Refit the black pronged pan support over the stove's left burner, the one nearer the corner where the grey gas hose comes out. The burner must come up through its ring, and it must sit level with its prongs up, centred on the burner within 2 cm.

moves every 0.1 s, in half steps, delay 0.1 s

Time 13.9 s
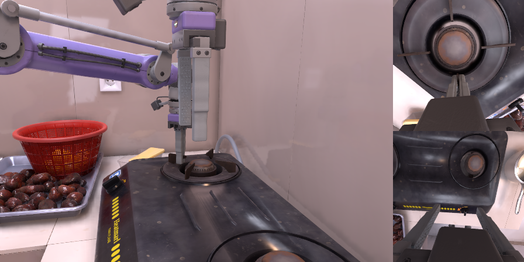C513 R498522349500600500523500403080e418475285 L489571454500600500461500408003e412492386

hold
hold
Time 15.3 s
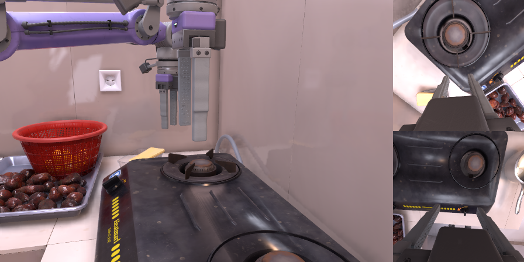C513 R498522349500600500523500403080e418475285 L481545457500600500461500408040e406487385

hold
hold
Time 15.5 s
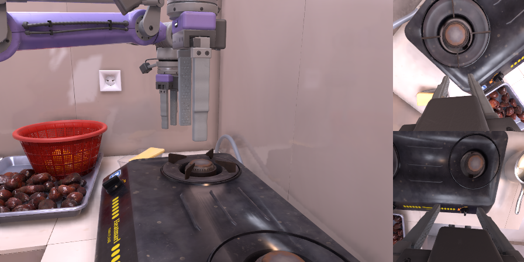C513 R498522349500600500523500403080e418475285 L481545457500600500461500408040e406487385

hold
hold
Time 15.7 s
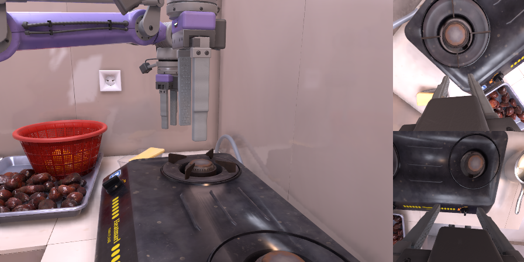C513 R498522349500600500523500403080e418475285 L481545457500600500461500408040e406487385

hold
hold
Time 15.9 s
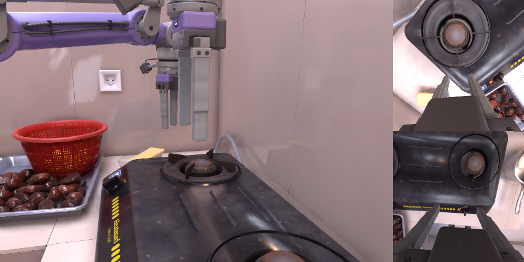C513 R498522349500600500523500403080e418475285 L481545457500600500461500408040e406487385

hold
hold
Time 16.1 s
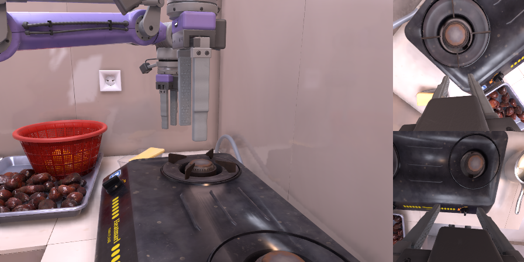C513 R498522349500600500523500403080e418475285 L481545457500600500461500408040e406487385

done
